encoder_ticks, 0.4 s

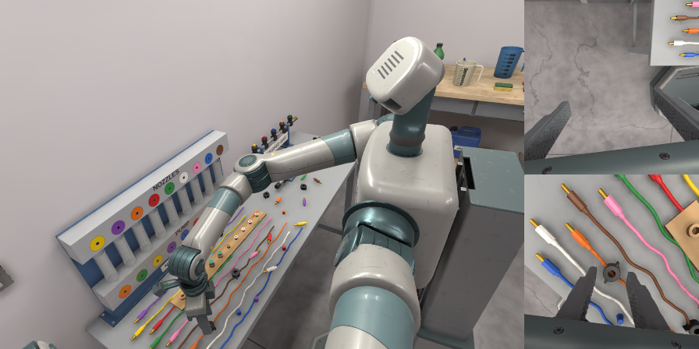R joints 77 -19 -97 71 -101 83 -120, 481 269 39, 0 0 -100, 52 -85 0, 46. L joints 18 108 -21 112 105 -81 14, 397 602 261, 0 0 -100, 0 -100 0, 128. Torso joints 773. Base. Camera 76 613 876, 38 -73 -57, -91 -40 -9
2922,1830,944,2853,898,2997,682,46,2252,3277,1806,3317,3244,1121,2211,128,773,0,0,2048

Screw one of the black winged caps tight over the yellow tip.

2908,1829,931,2843,889,2984,678,46,2252,3278,1806,3317,3244,1121,2211,128,773,0,0,2048
